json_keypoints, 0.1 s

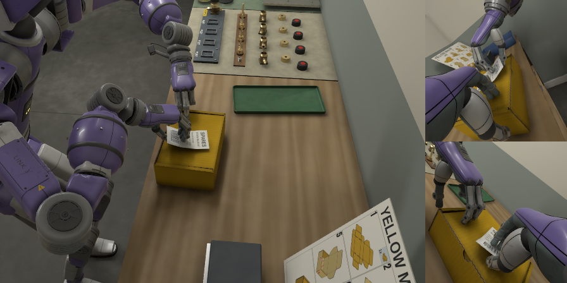R 437 -26 104, 24 8 -97, 88 41 25, 19, tips 15 30 125, 21 64 125, 4 64 125, -12 65 122. L 439 103 82, 7 -25 -97, -25 93 -26, 61, tips 15 -10 124, 23 -85 125, 6 -86 125, -10 -40 66. Base. Camera 589 -738 813, -5 70 -71, 100 8 1
{"right": {"points": [408.2, -35.9, 220.6, 419.4, -34.4, 99.5, 454.0, -18.1, 109.4], "thumb": [15.4, 29.7, 124.7], "index": [20.7, 63.9, 125.2], "middle": [4.3, 64.3, 124.9], "ring": [-12.0, 64.9, 121.5]}, "left": {"points": [430.2, 133.6, 197.7, 429.2, 141.1, 71.3, 449.1, 65.8, 92.4], "thumb": [15.1, -9.6, 124.0], "index": [23.5, -84.7, 125.3], "middle": [6.5, -86.0, 125.4], "ring": [-10.0, -40.2, 66.4]}, "base": [0.0, 0.0, 0.000]}

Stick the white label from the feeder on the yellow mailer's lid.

{"right": {"points": [413.5, -38.6, 221.1, 410.6, -42.7, 99.6, 444.3, -22.7, 104.5], "thumb": [15.3, 30.1, 124.7], "index": [20.6, 63.6, 125.3], "ring": [-12.0, 64.2, 121.5]}, "left": {"points": [432.5, 132.6, 191.5, 429.7, 141.6, 65.5, 449.6, 67.7, 84.4], "thumb": [15.1, -9.1, 124.0], "index": [23.5, -85.0, 125.3], "middle": [5.5, -82.1, 126.5], "ring": [-10.0, -41.0, 65.9]}, "base": [0.0, 0.1, 0.000]}
